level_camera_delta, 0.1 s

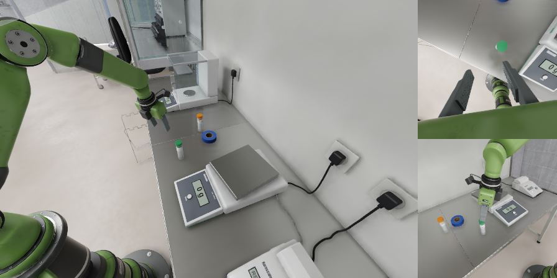R -206 457 565, 10 98 19, 88 0 -47, 60. Camera 669, 0 68 73, 100 0 0

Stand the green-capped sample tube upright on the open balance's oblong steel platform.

R538545498515506491500
